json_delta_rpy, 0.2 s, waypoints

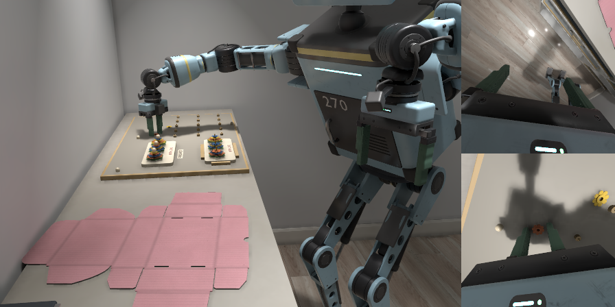R 434 -673 28, 0 1 -100, -94 -35 0, 34. L 450 394 214, 0 0 -100, 0 -100 0, 110. Base. Camera 1064 824 491, -52 -79 -33, -83 55 -2

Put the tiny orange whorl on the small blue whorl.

{"right": {"position": {"x": -0.1, "y": -0.1, "z": 0.2}, "grip": 0.17}, "base": {"forward": -0.2, "left": -0.2, "turn_left": 0.0}}
